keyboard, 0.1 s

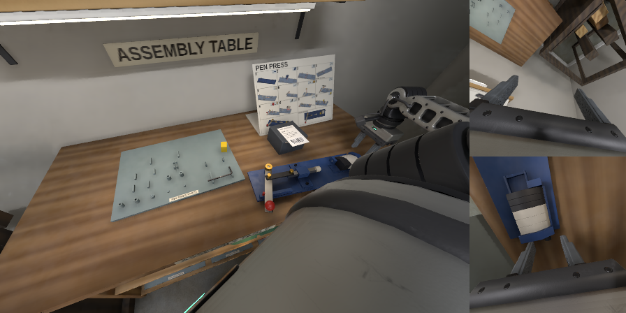R 484 427 420, 0 100 0, -23 0 97, 49. L -480 -102 -26, -40 88 25, -65 -8 -76, 110. Base. Head -39 48. Camera 1338, 0 74 67, 100 0 0

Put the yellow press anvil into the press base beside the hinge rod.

R> a15 r6 s6 z11
